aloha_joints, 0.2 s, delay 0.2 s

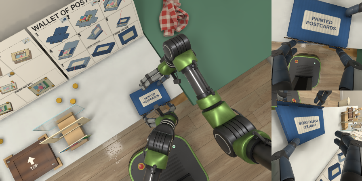R joints 0 15 79 4 -104 -90, 521 -120 76, -13 70 -71, 12 72 69, 94, tips 0 -56 146, 12 56 146, -12 55 147. L joints -46 -8 96 16 -41 122, 407 -87 22, 44 -1 -90, 5 -100 4, 108, tips 0 63 146, 12 -62 147, -12 -62 147. Torso joints 705. Base. Camera 386 35 944, 17 -9 -98, -50 -87 0
[-0.807, -0.142, 1.674, 0.283, -0.723, 2.130, 0.85, 0.000, 0.063, 0.146, 0.012, -0.062, 0.147, -0.012, -0.062, 0.147, 0.008, 0.266, 1.376, 0.072, -1.823, -1.568, 0.75, 0.000, -0.056, 0.146, 0.012, 0.056, 0.146, -0.012, 0.055, 0.147, 0.705, 0.000, 0.000, 0.000]

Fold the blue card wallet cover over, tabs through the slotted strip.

[-0.846, -0.219, 1.769, 0.216, -0.710, 2.222, 0.86, 0.000, 0.063, 0.146, 0.012, -0.062, 0.147, -0.012, -0.062, 0.146, 0.031, 0.267, 1.425, 0.084, -1.892, -1.577, 0.88, 0.000, -0.072, 0.142, 0.012, 0.055, 0.147, -0.012, 0.056, 0.147, 0.705, 0.000, 0.000, 0.000]
